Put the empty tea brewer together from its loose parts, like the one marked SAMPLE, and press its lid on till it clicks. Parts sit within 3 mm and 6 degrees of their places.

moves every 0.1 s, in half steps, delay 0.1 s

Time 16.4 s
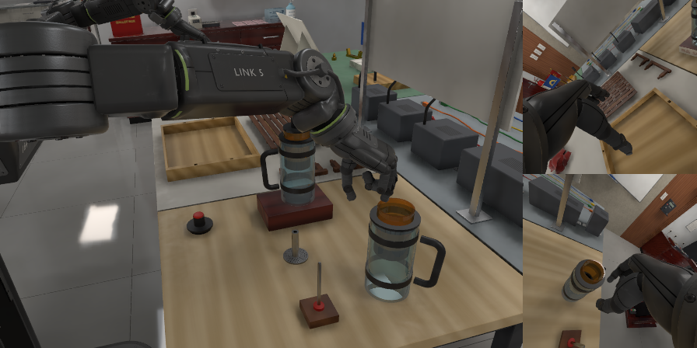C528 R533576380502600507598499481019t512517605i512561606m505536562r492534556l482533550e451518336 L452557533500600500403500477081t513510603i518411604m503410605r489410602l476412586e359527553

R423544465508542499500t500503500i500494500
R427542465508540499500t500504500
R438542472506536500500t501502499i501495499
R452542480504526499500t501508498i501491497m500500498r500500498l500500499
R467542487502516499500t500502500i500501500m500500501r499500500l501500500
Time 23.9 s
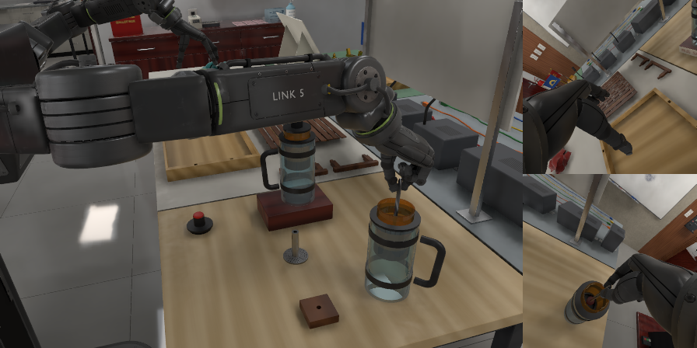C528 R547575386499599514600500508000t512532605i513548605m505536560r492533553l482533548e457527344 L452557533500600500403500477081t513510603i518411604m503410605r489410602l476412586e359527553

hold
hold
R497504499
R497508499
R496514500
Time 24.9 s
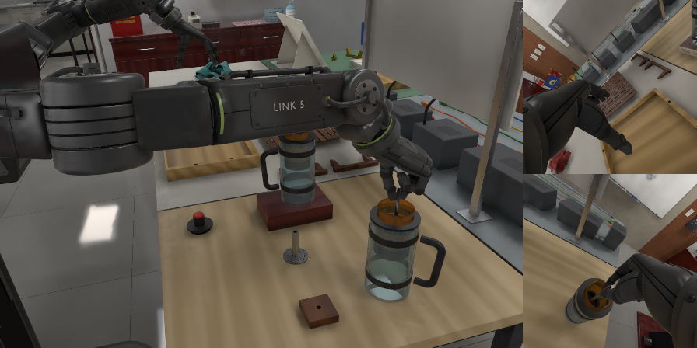C528 R547579386499599514600500508000t512532605i513548605m505536560r492533553l482533548e457529344 L452557533500600500403500477081t513510603i518411604m503410605r489410602l476412586e359527553

R497506499
hold
hold
hold
R497506499
R497512499t500502499i500498499m500500499
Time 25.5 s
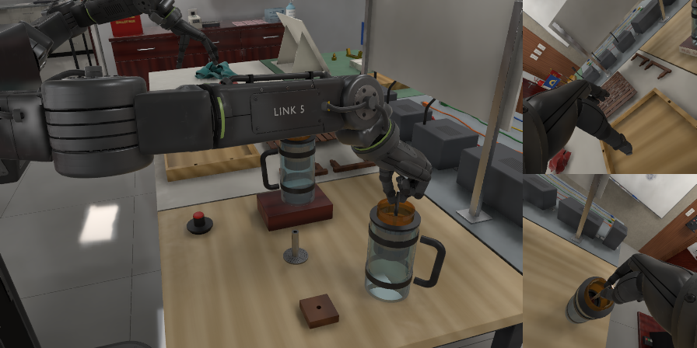C528 R547581387499599514600500508000t512532605i513548605m505536560r492533553l482533548e457529344 L452557533500600500403500477081t513510603i518411604m503410605r489410602l476412586e359527553

Rt500501500i500499500
R497506499t500499500i500501500m500500501
Rt500499500i500501500m500500501
Rt500498500i500502500
Rt500497500i500503500
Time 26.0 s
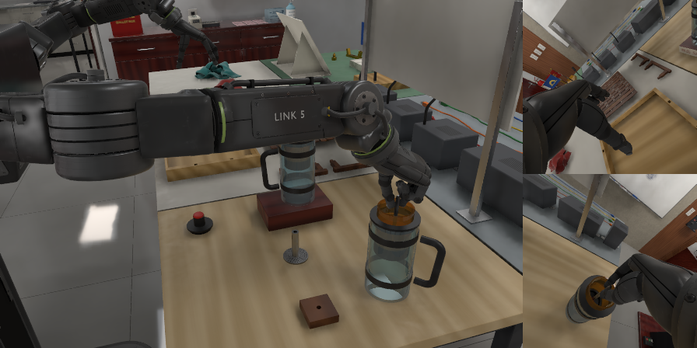C528 R547582387499599514600500508000t512531605i513549605m505537560r492533553l482533548e457530344 L452557533500600500403500477081t513510603i518411604m503410605r489410602l476412586e359527553

Rt500493500i499506500
Ri499504500m500500501r500500501l500500501
Rt500496500r500500502
Rm500500502
Rl500500502
hold
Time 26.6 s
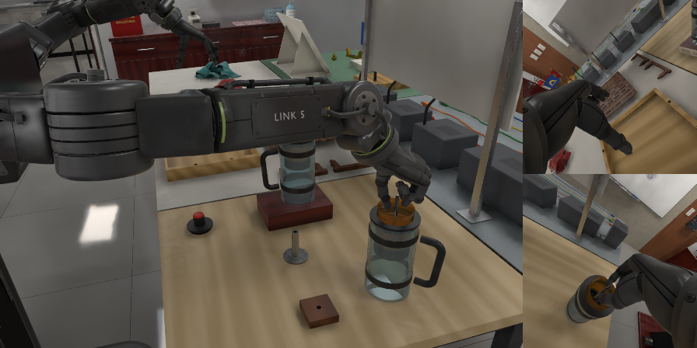C528 R547583387499599514600500508008t512524605i513554606m506537562r492533555l482533549e457530344 L452557533500600500403500477081t513510603i518411604m503410605r489410602l476412586e359527553

Rr500500501
Rt500501500
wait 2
R497472499
R494446502t500498500i500501500
R475424514497494499500t500496500i500504500
R451424529495486498500
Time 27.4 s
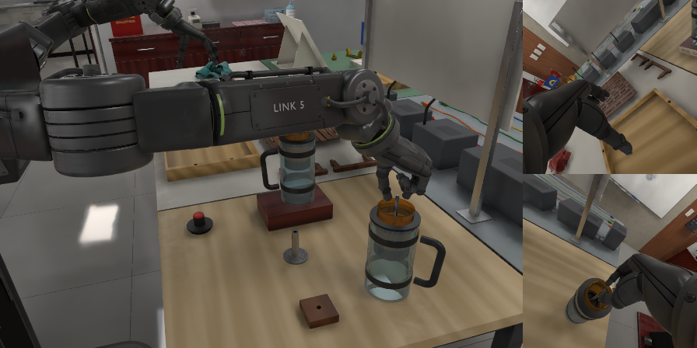C528 R547577387499599514600500508008t512524605i513554606m506537562r492533556l482533550e457529344 L452557533500600500403500477081t513510603i518411604m503410605r489410602l476412586e359527553

R423454546492478496500e480464469
R406496557490474497500
R400542559489472500500
R404572557489472500500
R410590555491474499500
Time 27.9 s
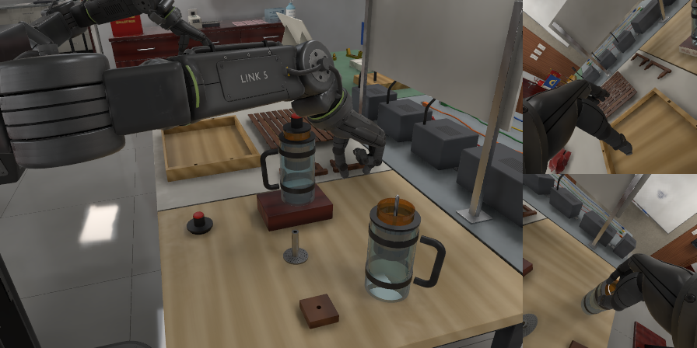C528 R531574397500600508597498524013t512521605i513558606m506537563r492533556l482533550e453523337 L451557533500600500403500477081t513510603i518411604m503410605r489410602l476412586e359527553

R413596552493474498500
R418596550494476500500e505524502
R425588545494478500500
R439580536496482500500
R454570526496486500500
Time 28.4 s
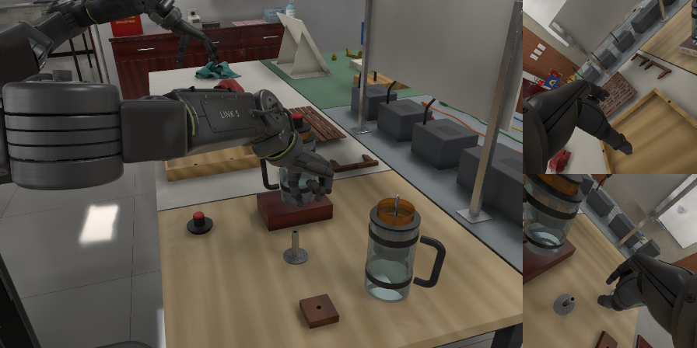C528 R514594407500600501592499540013t512521605i513558606m506537563r492533556l482533550e453528335 L452557533500600500403500477081t513510603i518411604m503410605r489410602l476412586e359527553

R471556515
R485542506
R494530500
R497518499
R497510499
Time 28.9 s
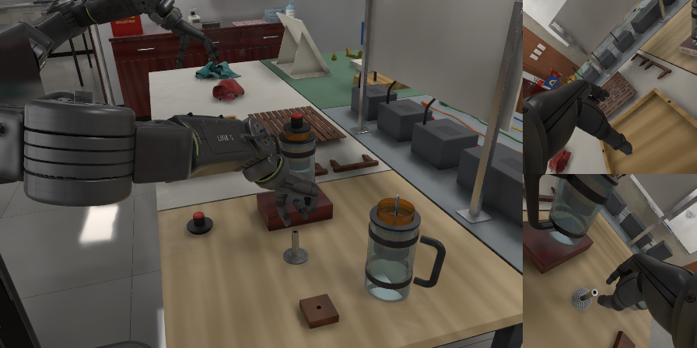C528 R509604410500600500590500544013t512521605i513558606m506537563r492533556l482533550e454533337 L452557533500600500403500477081t513510603i518411604m503410605r489410602l476412586e359527553

hold
hold
hold
R497516503
R496532506
R496538506
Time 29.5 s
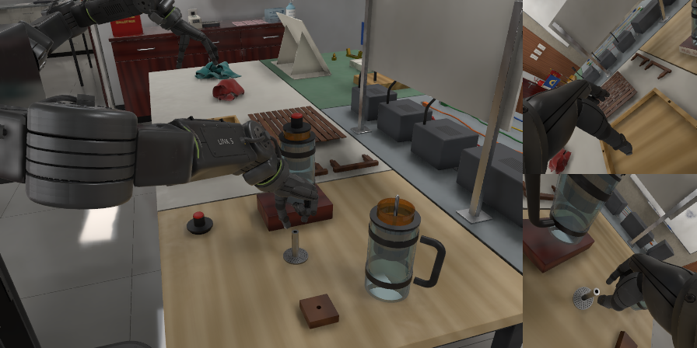C528 R509606410500600500590500544013t512521605i513558606m506537563r492533556l482533550e454534337 L452557533500600500403500477081t513510603i518411604m503410605r489410602l476412586e359527553

R497534503
R498524501
R497516499
hold
hold
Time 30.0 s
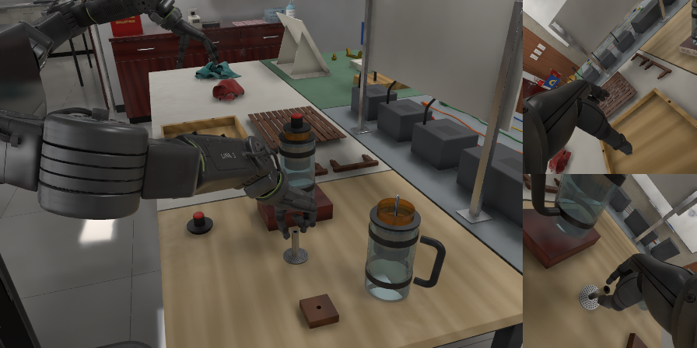C528 R509612411500600500590500545013t512521605i513558606m506537563r492533556l482533550e455538339 L452557533500600500403500477081t513510603i518411604m503410605r489410602l476412586e359527553

R499500498
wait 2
Rt500508500i500494500
hold
Rt500507500i500494500
Rt501507500i501494500
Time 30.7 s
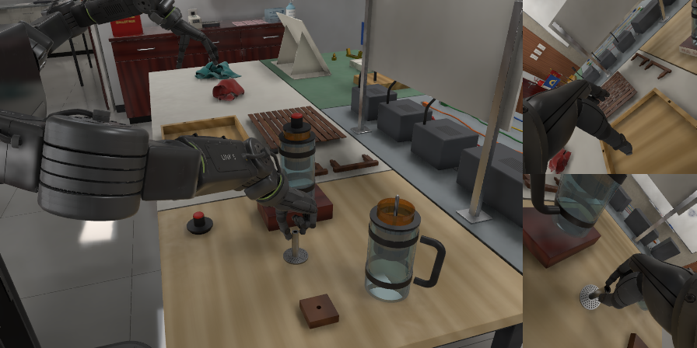C528 R509613411500600500590500544008t512525605i513555606m506537563r492533556l482533550e455538339 L452557533500600500403500477081t513510603i518411604m503410605r489410602l476412586e359527553

Rt500502500i501494500
Rt501505498i501495498m500500499r500500499l500500499
R497500499t501506497i501495497m500500498r500500498l500500498
Ri501496498m500500497r500500497
Rl501500498
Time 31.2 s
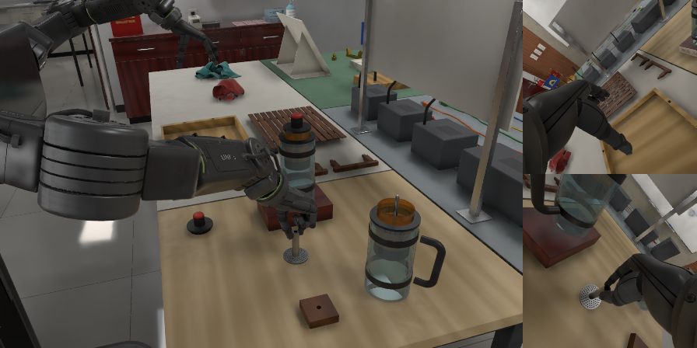C528 R509613411500600500590500544002t513529605i513551605m506537562r492533555l482533549e455539339 L452557533500600500403500477081t513510603i518411604m503410605r489410602l476412586e359527553

Rm500500497r500501498l501500498
hold
hold
R499470498e502480499
R500440496e497462493 Le502496499
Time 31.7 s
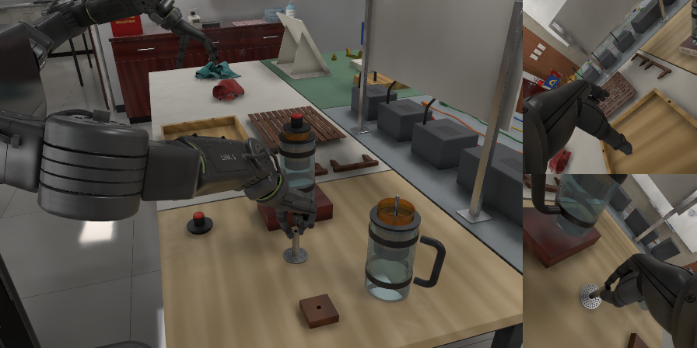C528 R509613411500600500590500544002t513530604i514552606m506537558r492534552l483533547e455539339 L452557533500600500403500477081t513510603i518411604m503410605r489410602l476412586e359527553

R508404493
R514384486
R526374479501504502500
R538374471501506502500
R551380464500510500500e490450497
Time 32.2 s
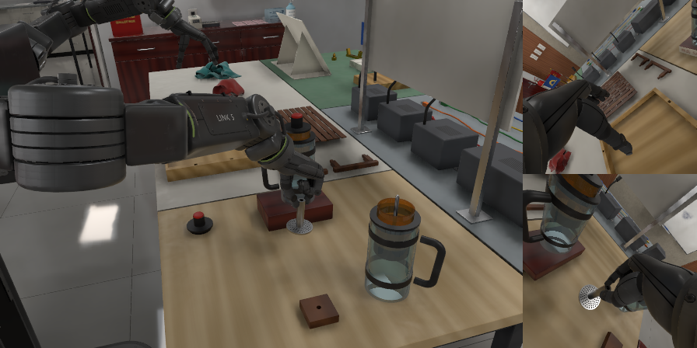C528 R512592409500600500590500543002t513530604i514552606m506537558r492534552l483533547e453529336 L452557533500600500403500477081t513510603i518411604m503410605r489410602l476412586e359527553

R560384460500510500500e496454506
R565388456500512500500e497460510
R566390454500512500500e501466515
R569394451500512500500e507470523
R573402449499512498500
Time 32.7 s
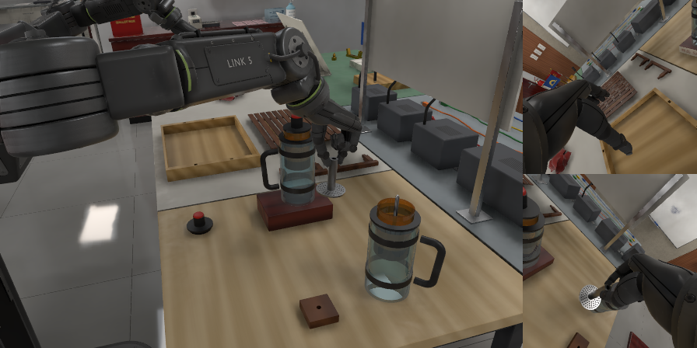C528 R526568400500600501593500536002t513530604i514552606m506537558r492534552l483533547e452520336 L452557533500600500403500477081t513510603i518411604m503410605r489410602l476412586e359527553

R580426444499514498500
R583452443499514498500
R576484446499514498500
R562510455499512498500
R540524470
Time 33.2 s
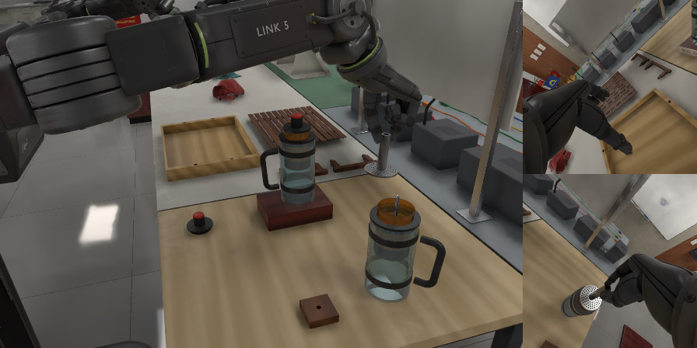C528 R543556389499600501596501527002t513530604i514552606m506537558r492534552l483533547e455517344 L452557533500600500403500477081t513510603i518411604m503410605r489410602l476412586e359527553

R522530483
R508526493t501504499i500494498r500500499l500501499
R500520496
hold
R497504499
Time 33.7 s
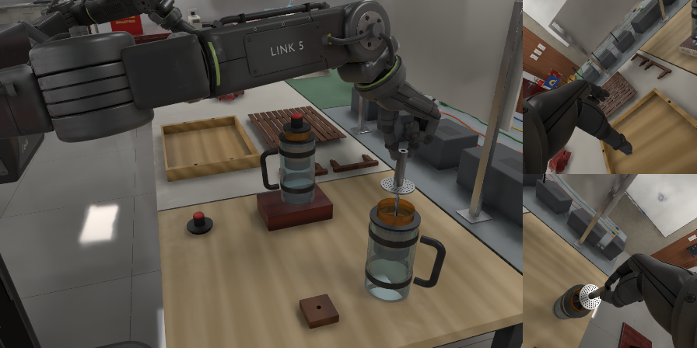C528 R547561386500600500597500525002t513529604i513551605m506537558r492534551l482534546e457521346 L452557533500600500403500477081t513510603i518411604m503410605r489410602l476412586e358527553

hold
hold
hold
R498504501
R499508503
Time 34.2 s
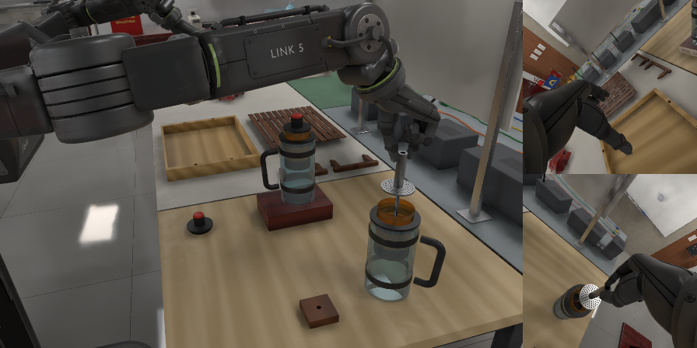C528 R547562386500600500597500525002t513529604i513551605m506537558r492534551l482534546e457521346 L452557533500600500403500477081t513510603i518411604m503410605r489410602l476412586e358527553

R499510503
R498508501
hold
R497502499
hold
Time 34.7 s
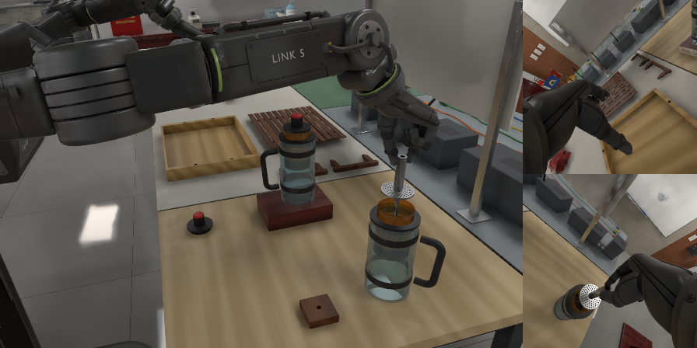C528 R547564387500600500597500525002t513529604i513551605m506537558r492534551l482534546e457522346 L452557533500600500403500477081t513510603i518411604m503410605r489410602l476412586e359527553

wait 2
R497502499
R497508499
R497512497
R497512497
R497510499
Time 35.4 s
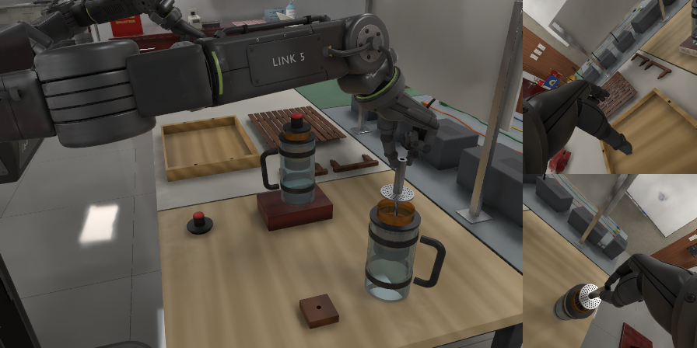C528 R547565387500600500597500525002t513529604i513551605m506537558r492534551l482534546e457523346 L452557533500600500403500477081t513510603i518411604m503410605r489410602l476412586e359527553

R497506499
hold
R497500499
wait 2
R497504499
R497510499
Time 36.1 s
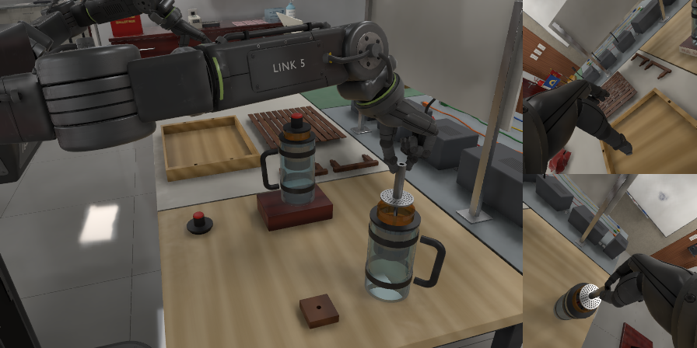C528 R547567387500600500597500525002t513529604i513551605m506537558r492534551l482534546e458523346 L452557533500600500403500477081t513510603i518411604m503410605r489410602l476412586e359527553

R497516499e501502504
R497516499
R497516499t500505499
R497516499
R497514499
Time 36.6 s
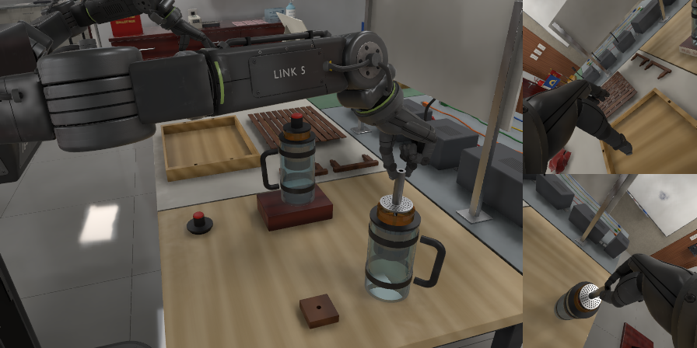C528 R547570387500600500597500525002t513529605i513551605m506537558r492534551l482534546e458524346 L452557533500600500403500477081t513510603i518411604m503410605r489410602l476412586e358527553

R497512499
hold
hold
hold
hold
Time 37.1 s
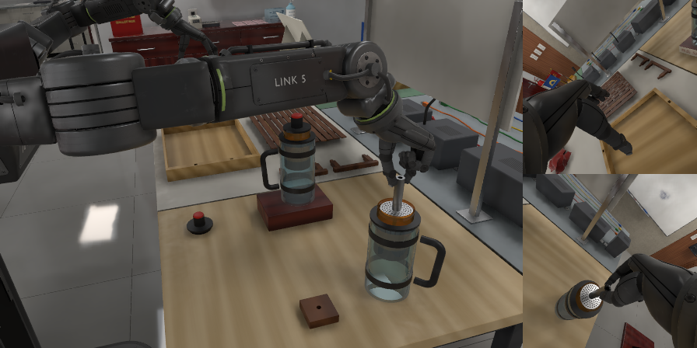C528 R547572387500600500597500525002t513529605i513551605m506537558r492534551l482534546e458525346 L452557533500600500403500477081t513510603i518411604m503410605r489410602l476412586e358527553

R497520499
R497542499
R497556499
R497558499
R497548499
R496538500
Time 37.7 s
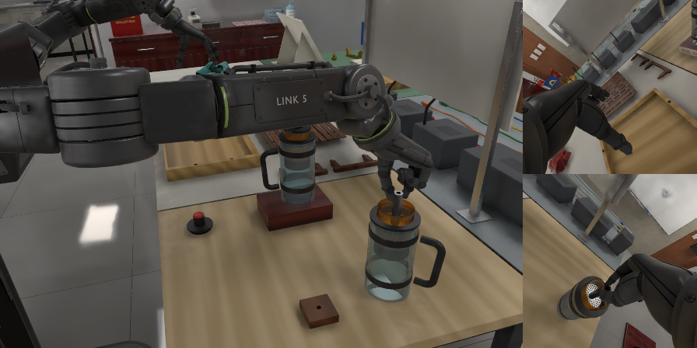C528 R547580387500600500597500525002t513529605i513551605m506537558r492534551l482534546e458529346 L452557533500600500403500477081t513510603i518411604m503410605r489410602l476412586e358527553

R496524500
R497516497t500504499i501496499
Rt500501500i500499500
Rt500499500i500501500
R497500499t500499500
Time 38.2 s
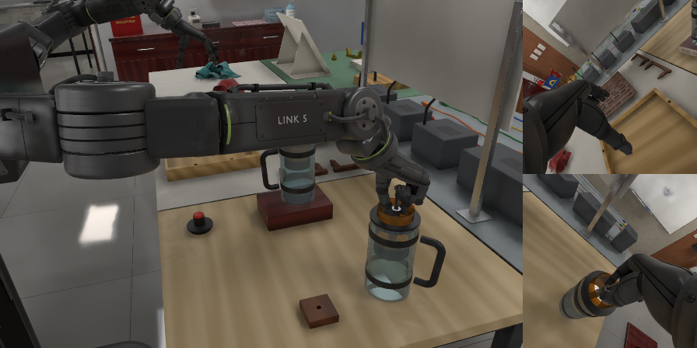C528 R547586387500600500597500525002t512529605i513551605m506537558r492534551l482534546e458531346 L452557533500600500403500477081t513510603i518411604m503410605r489410602l476412586e358527553

Rt500498500i499502500
hold
Ri500501500
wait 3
R497474499
R496446500t501498500i500502500e499470503
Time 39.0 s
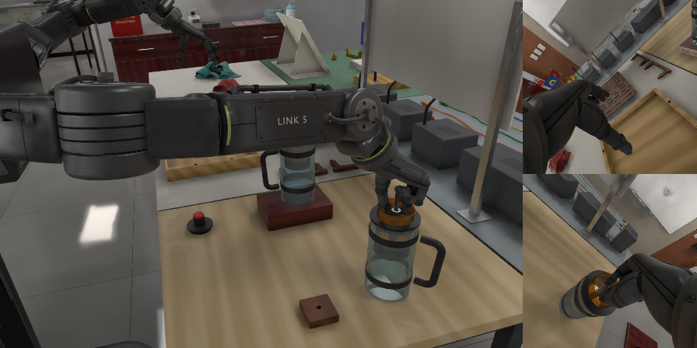C528 R547586387500600500597500525006t512526605i513553605m506537558r492534551l482534546e458531346 L452557533500600500403500477081t513510603i518411604m503410605r489410602l476412586e359527553

R485416501500498500500t501492500i500508500m500500502r500500502l500500501
R467406504500496500500t500489500i499510500m500499503l500499502
R432438506500490500500r500499502l500499503
R400482512500484500500i500504500m500500502r500500502
R379520513501478502500m500501502
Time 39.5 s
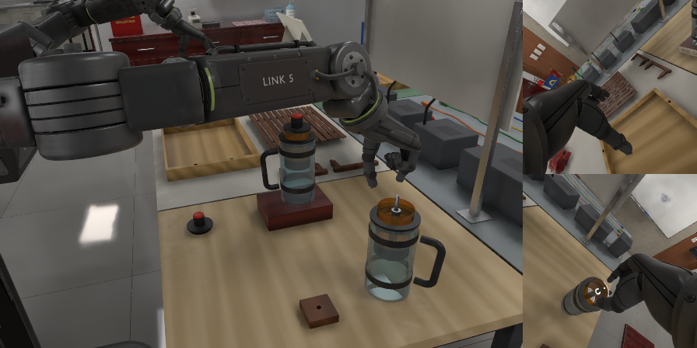C528 R541572388501600500596499528020t512516605i512563605m506536561r492534553l482533548e456524342 L452557533500600499403500477081t513510603i518411604m503410605r489410602l476412586e358527553

R370536517501476502500r500500502l500500501e450504423
R369542526501478502500l500500501
R370544534501478502500
R374546545501478502500
R379546554501476504500
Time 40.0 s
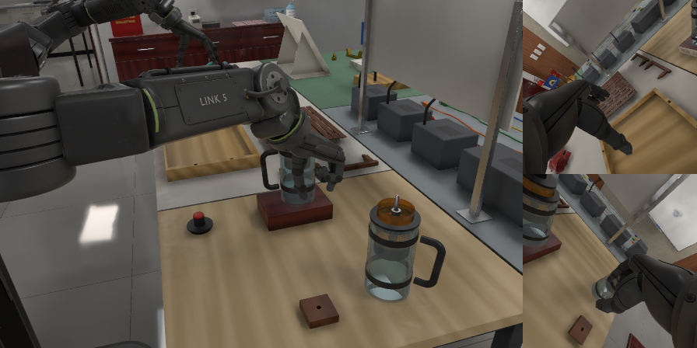C528 R514579393502600500590499543022t512515605i513563605m506537562r492534555l482533550e446524326 L452557533500600500403500477081t513510603i518411604m503410605r489410602l476412586e359527553

R386546566501474504500
R390546576501474504500e510508509
R394546582501474502500
R398544586501474502500
R400544587501474502500
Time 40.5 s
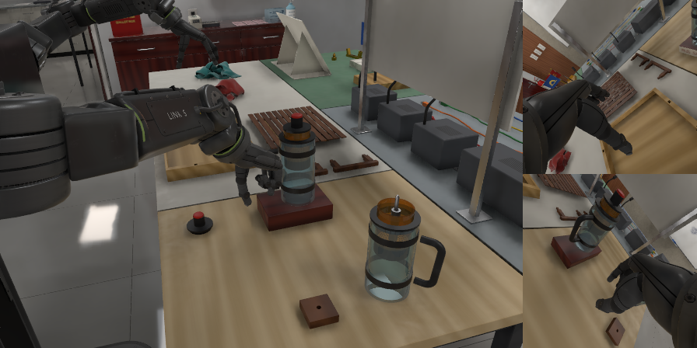C528 R491589408501600500581499558022t512515605i513563605m506537562r492534555l482533550e445527324 L452557533500600500403500477081t513510603i518411604m503410605r489410602l476412586e359527553

R400544587501476502500
R400544587500476500500e543522558
R400544587500476500500e546522570
R406540585500476500500
R412540578503478501500
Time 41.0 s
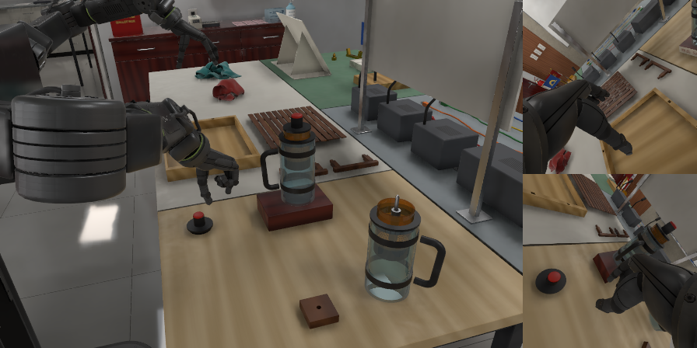C528 R470599427501600499569500572022t512515605i513563605m506537562r492534555l482533550e453531336 L452557533500600500403500477081t513510603i518411604m503410605r489410602l476412586e359527553

R428540563503482501500
R444540545503488501500
R467538525
R481536511500496500500
R493528503
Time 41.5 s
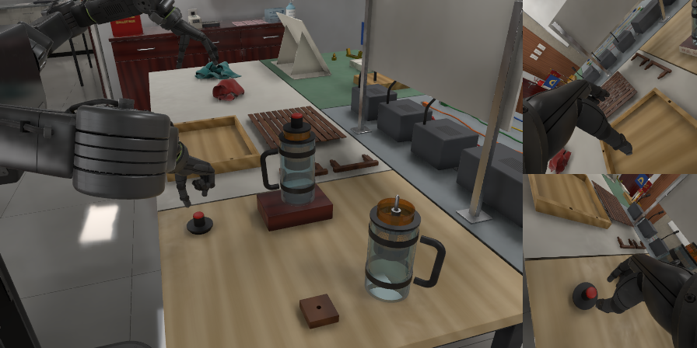C528 R458607438500600500562500579022t512515605i513563605m506537562r492534555l482533550e459539348 L452557533500600500403500477081t513510603i518411604m503410605r489410602l476412586e359527553

R496518500
R497510499
R499504498
hold
hold
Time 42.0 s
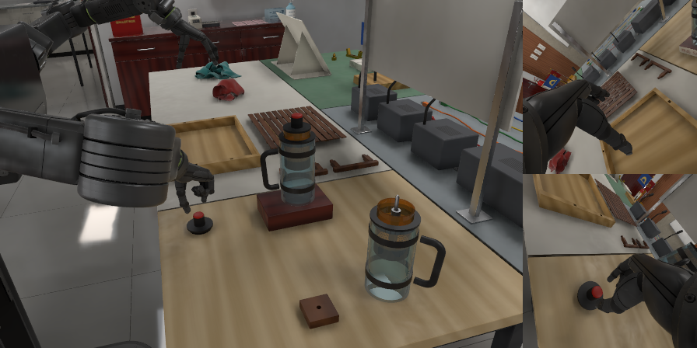C528 R457611438500600500561500579022t512515605i513563605m506537562r492534555l482533550e460542350 L452557533500600500403500477081t513510603i518411604m503410605r489410602l476412586e359527553

R500516500e502504506
R499532503
R499542503
R498542501
R499534498
R497526499
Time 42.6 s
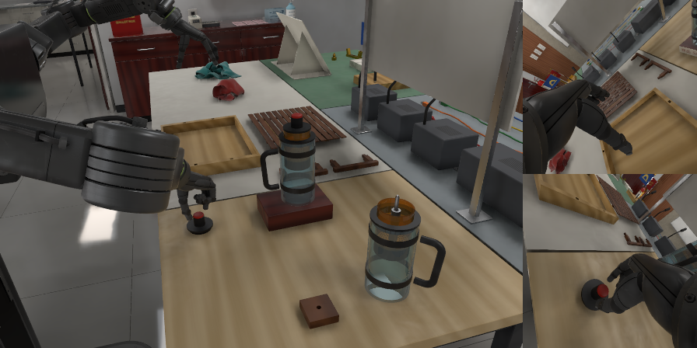C528 R458617439500600500561500579022t512515605i513563605m506537562r492534555l482533550e460546351 L452557533500600499403500477081t513510603i518411604m503410605r489410602l476412586e359527553

R499518498
R499514498
hold
hold
hold
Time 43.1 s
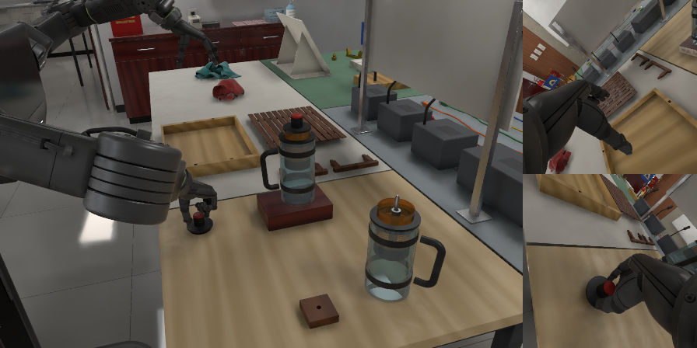C528 R458621439500600500561500579022t512515605i513563605m506537562r492534555l482533550e459549352 L452557533500600499403500477081t513510603i518411604m503410605r489410602l476412586e359527553

hold
Rt501507500i500495500
hold
Rt500507500i500495500
Rt500506500i500495500
Rt500505500i500495500
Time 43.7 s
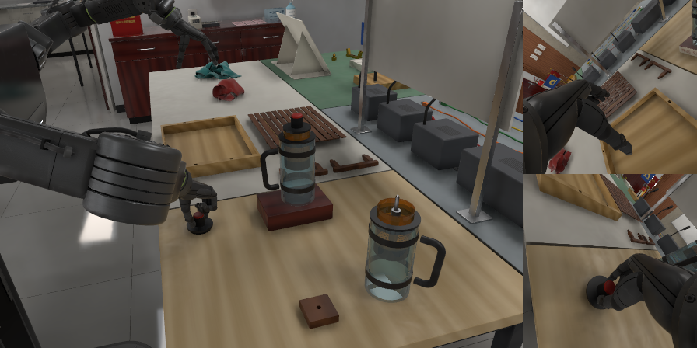C528 R458621439500600500561500579013t513522605i513558605m506537562r492534555l482533550e459549352 L452557533500600500403500477081t513510603i518411604m503410605r489410602l476412586e359527553

Rt500501499i500499500
Rt500506498i500495499
Rt500510497i501490497m500500497r500500498l500500498
Rt501513496i502487496l501500498
Rr500500497
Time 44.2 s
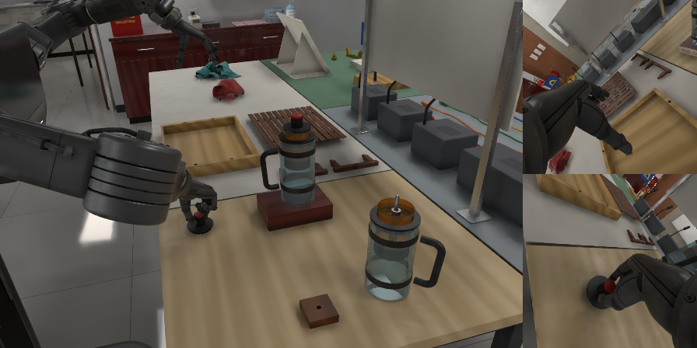C528 R458621439500600500561500579010t513524604i513556605m506537561r492534554l482533549e459549352 L452557533500600500403500477081t513510603i518411604m503410605r489410602l476412586e359527553

Rm500500497l501500498
Rr500500498
Rm500500497r500500498l500500498
hold
Rt501512497m500500497r499500498l500500498
hold
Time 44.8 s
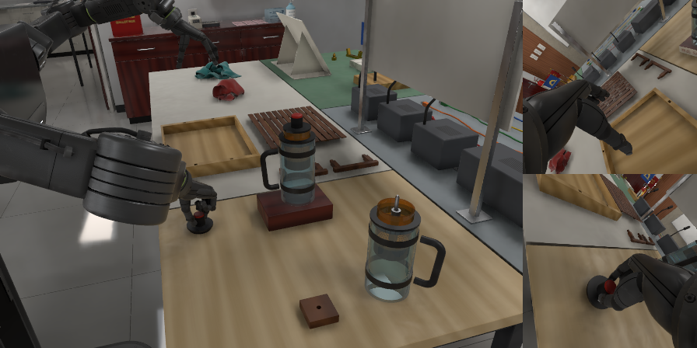C528 R458621439500600500561500579009t513524604i513556605m506537556r492533551l482533546e459549352 L452557533500600500403500477081t513510603i518411604m503410605r489410602l476412586e359527553

R499494496m500500498r500500498l500501498
R500472496
R507444489500502500500m500501498r500501498e501460485
R526424473500506500500e496438465
R546414453500512500500e485430444
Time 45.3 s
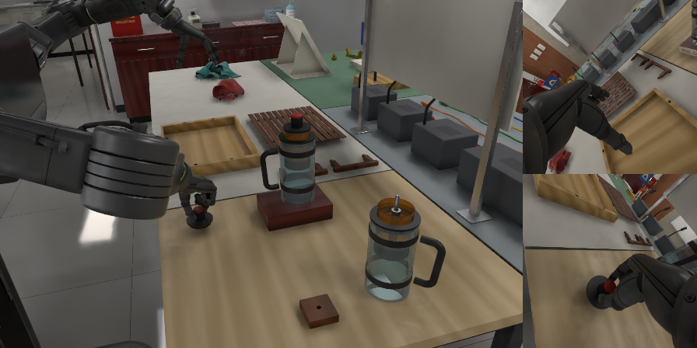C528 R458616438500600500562500579010t513524604i513556605m506538553r492534548l482534544e460546350 L452557533500600499403500477081t513510603i518411604m503410605r489410602l476412586e359527553

R564414437501518502500e475430433 Le502496499
R573414428500520500500e466434427
R578416424500520500500e461442429
R579418421500520500500e457446431
R579418421500520500500 Le504504500
